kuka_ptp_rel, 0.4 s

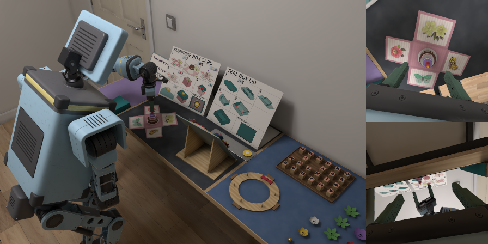R joints 25 0 -80 106 -91 -79 74, 314 82 827, 100 1 -1, -1 100 0, 110. L joints 115 17 -82 91 -94 97 39, 512 40 909, 0 1 -100, -56 -83 -1, 82. Torso joints 374. Base. Camera -290 -1166 1917, 51 60 -62, 75 -66 -3

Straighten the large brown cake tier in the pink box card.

R: PTP_REL {A1 0.02, A2 -0.05, A3 0.02, A4 -0.06, A5 0.03, A6 0.02, A7 -0.01}
L: PTP_REL {A1 -1.91, A2 0.17, A3 -1.18, A4 0.20, A5 -1.81, A6 -1.73, A7 -0.04}
SET_base({forward 0.0, left 0.4, turn_left 0.00})
